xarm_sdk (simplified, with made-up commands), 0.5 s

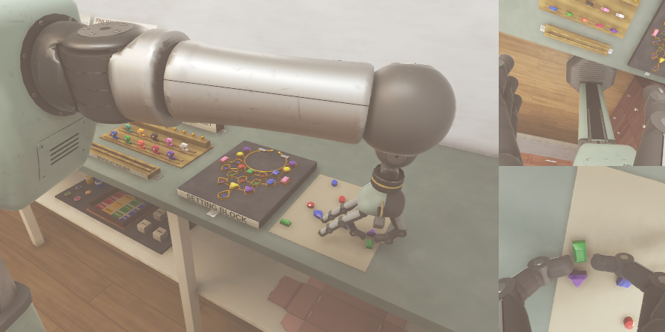R 350 -594 16, -1 6 -100, -6 100 6, 16, tips 0 -17 129, 23 102 129, 0 16 131, -23 102 129. L 542 142 494, 0 0 -100, 0 -100 0, 126, tips 0 76 145, 23 -74 147, 0 -74 147, -23 -74 147. Base. Camera -313 -558 589, 80 29 -53, 33 -94 -1
right.set_servo_cartesian([349.8, -594.5, 16.1, 176.6, -0.1, -176.4])
right.set_gripper_position(105)
right.move_thumb(0.0, -17.2, 128.8)
right.move_index(23.0, 102.1, 129.3)
right.move_middle(0.0, 16.0, 130.8)
right.move_ring(-23.0, 102.4, 129.2)
left.set_servo_cartesian([541.6, 141.6, 494.4, -179.9, 0.2, 0.0])
left.set_gripper_position(850)
left.move_thumb(0.0, 75.7, 144.9)
left.move_index(23.0, -74.1, 146.5)
left.move_middle(0.0, -74.1, 146.5)
left.move_ring(-23.0, -74.1, 146.5)
base.move(0.0, 0.0, 0.0)

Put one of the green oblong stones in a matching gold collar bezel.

right.set_servo_cartesian([349.3, -594.2, 11.9, 176.7, -0.1, -176.2])
right.set_gripper_position(106)
right.move_thumb(0.0, -17.1, 128.6)
right.move_middle(0.0, 15.8, 130.0)
right.move_ring(-23.0, 102.2, 129.3)
left.set_servo_cartesian([541.5, 141.6, 494.4, -179.9, 0.1, 0.0])
